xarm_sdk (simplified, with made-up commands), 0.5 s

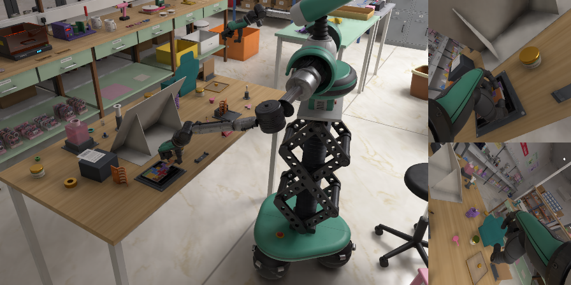R 498 -283 340, 32 -4 -94, 84 47 27, 24, tips 16 20 106, 17 74 108, 6 43 74, -10 40 66, -22 39 60. L 539 459 43, 0 0 -100, -96 27 0, 17, tips 17 -24 107, 17 -68 109, 6 -45 63, -10 -43 56, -22 -41 51. Base. Camera -55 1709 1004, 26 -81 -53, -95 -30 0
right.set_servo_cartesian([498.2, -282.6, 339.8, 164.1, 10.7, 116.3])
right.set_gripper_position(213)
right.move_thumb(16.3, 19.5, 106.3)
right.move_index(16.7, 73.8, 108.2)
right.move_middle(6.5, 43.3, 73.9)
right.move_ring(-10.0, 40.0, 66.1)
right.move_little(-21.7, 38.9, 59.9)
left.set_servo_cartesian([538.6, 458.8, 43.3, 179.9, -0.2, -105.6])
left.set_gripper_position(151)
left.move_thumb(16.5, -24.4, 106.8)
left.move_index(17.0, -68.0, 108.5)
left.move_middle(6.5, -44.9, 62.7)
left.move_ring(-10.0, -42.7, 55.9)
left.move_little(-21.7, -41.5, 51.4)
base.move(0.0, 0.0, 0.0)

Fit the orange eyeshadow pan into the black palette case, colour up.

right.set_servo_cartesian([497.7, -282.5, 340.1, 164.1, 10.7, 116.3])
right.set_gripper_position(217)
right.move_thumb(16.5, 19.1, 106.3)
right.move_middle(6.5, 43.3, 74.0)
right.move_little(-21.5, 38.9, 60.0)
left.set_servo_cartesian([537.8, 458.9, 37.6, 179.8, -0.2, -105.6])
left.set_gripper_position(15)
left.move_thumb(17.0, -30.5, 103.8)
left.move_index(18.3, -58.3, 104.6)
left.move_middle(6.5, -44.9, 62.6)
left.move_ring(-10.1, -43.0, 55.7)
left.move_little(-21.0, -40.6, 52.1)
